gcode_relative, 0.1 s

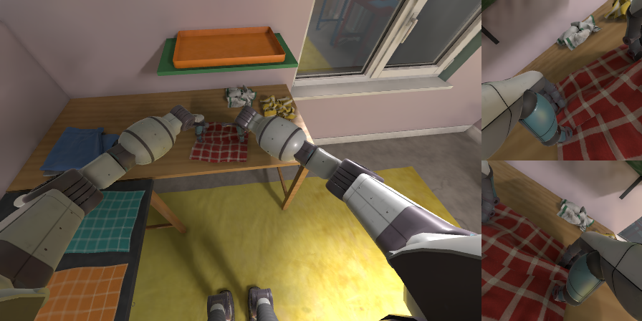R 800 -83 21, 0 0 -100, 99 -13 0, 40, tips 21 28 153, 30 88 155, 6 88 155. L 826 142 21, 1 -1 -100, -99 13 -1, 46, tips 21 -25 153, 30 -91 154, 6 -91 154. Base. Head -6 54. Camera 112 -7 749, 58 -6 -81, -10 -100 0

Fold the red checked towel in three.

T1 G91 G1 X1.8 Y-1.2 Z0.0 A0.0 B0.0 C0.0 S44.7
T1 M100 (thumb) -0.8 1.4 0.2
T2 G91 G1 X1.0 Y-0.1 Z0.0 A0.0 B0.0 C0.0 S52.8
